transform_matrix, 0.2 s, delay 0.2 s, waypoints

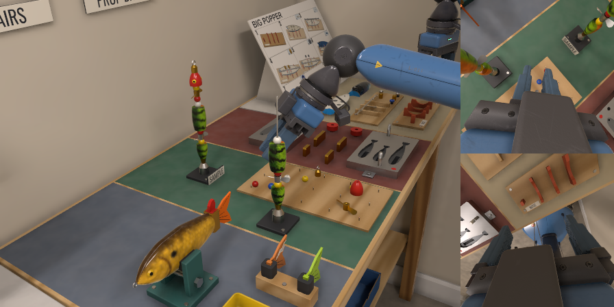R 496 32 122, 0 0 -100, 0 -100 0, 94. L 510 568 102, 32 53 -79, 86 -52 0, 22. Base. Camera -66 1063 489, 73 -51 -46, -59 -80 -6
right matrix: 1.000 0.000 0.000 0.496 0.000 -1.000 -0.001 0.032 0.000 0.001 -1.000 0.122; gripper: 0.094
left matrix: 0.407 0.856 0.319 0.510 0.674 -0.517 0.527 0.568 0.616 0.001 -0.787 0.102; gripper: 0.022
base: 0.000 0.000 0.000

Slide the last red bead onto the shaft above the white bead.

right matrix: 1.000 0.000 0.000 0.496 0.000 -1.000 0.000 0.032 0.000 0.000 -1.000 0.122
left matrix: 0.375 0.877 0.301 0.550 0.692 -0.481 0.539 0.577 0.617 0.006 -0.787 0.035
